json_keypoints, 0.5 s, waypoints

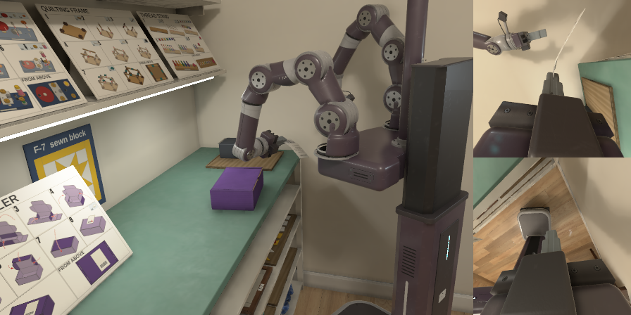R 379 -216 174, 0 -1 -100, 15 -99 0, 0. L 411 65 172, 14 -99 -8, 38 12 -92, 0. Base. Camera -573 1040 561, 76 -57 -31, -62 -78 -8
{"right": {"points": [378.9, -215.2, 293.7, 377.2, -205.9, 173.7, 380.3, -225.7, 173.8]}, "left": {"points": [395.0, 183.7, 180.9, 415.1, 66.4, 162.4, 407.5, 64.0, 180.7]}, "base": [0.0, 0.0, 0.000]}

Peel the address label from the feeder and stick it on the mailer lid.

{"right": {"points": [378.5, -215.0, 293.9, 377.0, -205.7, 173.8, 380.1, -225.6, 173.9]}, "left": {"points": [394.5, 184.7, 180.6, 414.6, 67.4, 162.2, 407.0, 64.9, 180.5]}, "base": [35.3, 25.4, 0.292]}
